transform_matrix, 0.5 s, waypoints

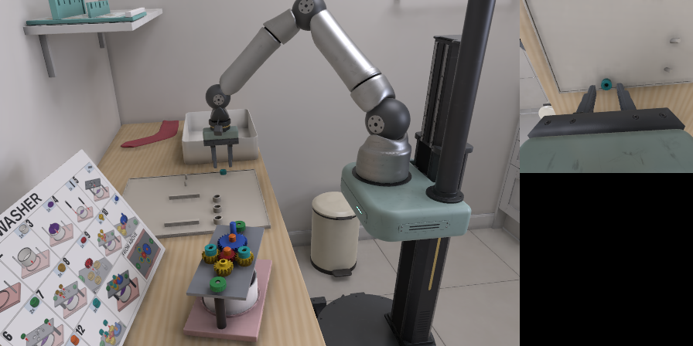R 491 -221 846, 0 0 -100, 100 1 0, 38. Base. Camera 489 995 1372, -9 -90 -42, -99 11 -3
matrix: -0.010 1.000 0.002 0.491 1.000 0.010 0.003 -0.221 0.003 0.002 -1.000 0.846; gripper: 0.038
base: 0.000 0.000 0.000

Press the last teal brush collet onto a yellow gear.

matrix: -0.008 1.000 0.003 0.492 1.000 0.008 0.001 -0.221 0.001 0.003 -1.000 0.834
